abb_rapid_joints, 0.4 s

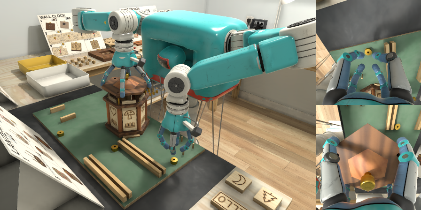R joints 99 22 -66 93 97 -97 136, 383 28 180, 0 0 -100, 72 -70 0, 126, tips 0 -81 118, 80 0 119, 0 80 119, -81 0 118. L joints 99 75 -103 120 -83 66 93, 401 288 74, 0 0 -100, 84 54 0, 30, tips 0 22 123, 22 0 123, 0 -22 123, -22 0 123. Torso joints 380. Base. Camera 836 662 524, -61 -63 -48, -73 68 2
T_ROB_R: MoveAbsJ [98.6,21.8,-66.0,92.6,97.3,-97.0,136.0], vmax, fine, tool0;
T_ROB_R: g_MoveTo 126.1;
T_ROB_R: Set_thumb [0.0,-81.0,118.0];
T_ROB_R: Set_index [80.2,0.0,118.5];
T_ROB_R: Set_middle [0.0,80.4,118.5];
T_ROB_R: Set_ring [-81.4,0.0,118.0];
T_ROB_L: MoveAbsJ [98.8,74.6,-103.3,120.2,-83.0,66.1,93.5], vmax, fine, tool0;
T_ROB_L: g_MoveTo 29.9;
T_ROB_L: Set_thumb [0.0,21.8,122.8];
T_ROB_L: Set_index [21.6,0.0,123.2];
T_ROB_L: Set_middle [0.0,-21.5,123.1];
T_ROB_L: Set_ring [-22.3,0.0,123.4];
Set_torso [379.7];
Set_base [0.0,0.0,0.0];

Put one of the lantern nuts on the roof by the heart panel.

T_ROB_R: MoveAbsJ [96.5,21.5,-67.6,93.8,95.2,-95.3,136.4], vmax, fine, tool0;
T_ROB_R: Set_thumb [0.0,-72.0,122.0];
T_ROB_R: Set_index [59.2,0.0,125.5];
T_ROB_R: Set_middle [0.0,61.2,125.6];
T_ROB_R: Set_ring [-62.4,0.0,124.9];
T_ROB_L: MoveAbsJ [95.0,71.6,-106.5,119.1,-88.2,61.1,95.7], vmax, fine, tool0;
T_ROB_L: g_MoveTo 30.2;
T_ROB_L: Set_thumb [0.0,22.2,122.4];
T_ROB_L: Set_index [21.8,0.0,122.7];
T_ROB_L: Set_middle [0.0,-21.6,122.6];
T_ROB_L: Set_ring [-21.8,0.0,122.7];
